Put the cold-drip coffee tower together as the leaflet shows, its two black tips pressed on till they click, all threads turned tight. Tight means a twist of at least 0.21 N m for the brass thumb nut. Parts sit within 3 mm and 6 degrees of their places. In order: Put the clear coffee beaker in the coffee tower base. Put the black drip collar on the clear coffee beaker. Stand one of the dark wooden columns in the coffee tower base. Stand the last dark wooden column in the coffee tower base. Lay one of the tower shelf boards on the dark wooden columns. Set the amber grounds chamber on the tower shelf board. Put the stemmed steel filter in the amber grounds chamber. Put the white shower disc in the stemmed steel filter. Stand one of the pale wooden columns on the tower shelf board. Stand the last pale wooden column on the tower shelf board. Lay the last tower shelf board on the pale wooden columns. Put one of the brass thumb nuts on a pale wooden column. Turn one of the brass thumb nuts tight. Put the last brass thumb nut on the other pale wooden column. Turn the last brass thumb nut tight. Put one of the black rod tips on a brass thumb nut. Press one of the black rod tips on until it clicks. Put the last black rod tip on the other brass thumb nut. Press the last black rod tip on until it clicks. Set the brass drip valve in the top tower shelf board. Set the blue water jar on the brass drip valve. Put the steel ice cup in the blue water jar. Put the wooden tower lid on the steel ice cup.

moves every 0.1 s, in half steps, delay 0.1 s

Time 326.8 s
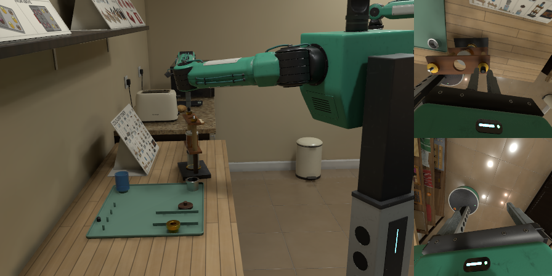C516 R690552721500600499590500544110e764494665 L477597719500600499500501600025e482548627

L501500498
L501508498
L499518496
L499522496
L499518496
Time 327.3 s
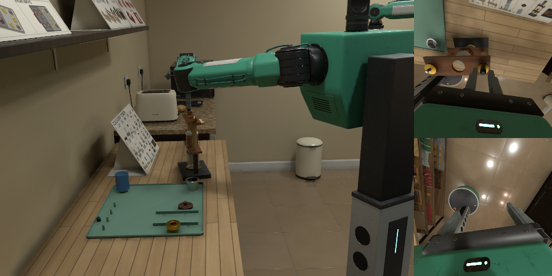C516 R690552721500600499590500544110e764494665 L477600719500600499500501600025e483549627

L501510498e503498503
hold
hold
L499498496
L499498496500500500475
hold
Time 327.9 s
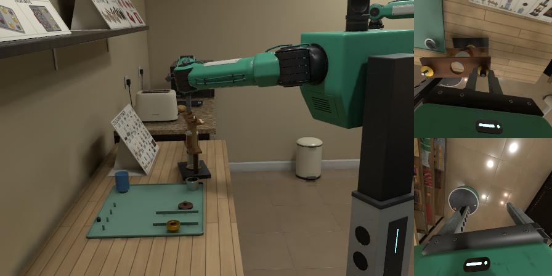C516 R690552721500600499590500544110e764494665 L477602719500600499500501600025e483549627

hold
hold
hold
L499496496
hold
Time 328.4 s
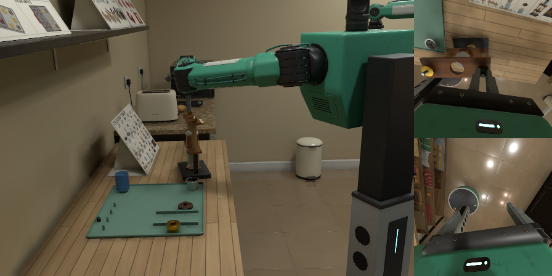C516 R690552721500600499590500544110e764494665 L477602719500600499500501600014e483549627

hold
L499496496502500500514
hold
hold
L501498498
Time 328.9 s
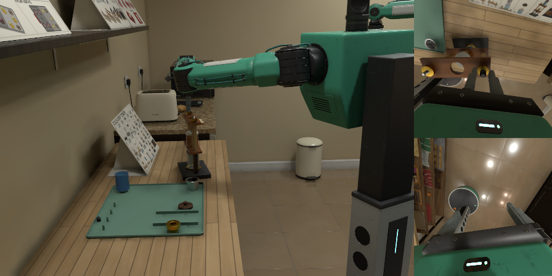C516 R690552721500600499590500544110e764494665 L477602719500600499500501600028e482549626

L501490498
L501476498
L498462492
L494458485
L484466471500500500503
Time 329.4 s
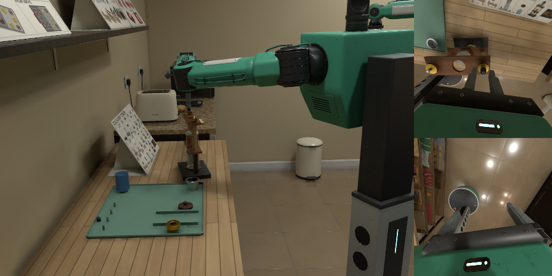C516 R690552722500600499590500544110e764494665 L477597719500600499500501600028e482547626

L476482455
L463500437
L453516421
L448530410e468510417
L446540404e471508410
